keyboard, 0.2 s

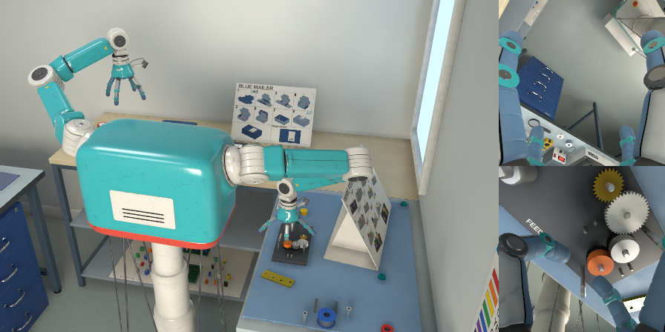R 134 1106 1446, 0 100 -1, -11 -1 -99, 33, tips 0 -23 111, 96 0 109, 0 23 111, -96 0 109. L -467 688 1756, 0 100 0, 97 0 -25, 126, tips 0 73 123, 73 0 123, 0 -73 123, -73 0 123. Base. Camera 1175, 0 49 87, 100 0 0

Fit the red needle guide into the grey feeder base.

R> d2 r3 w42 e1 x1
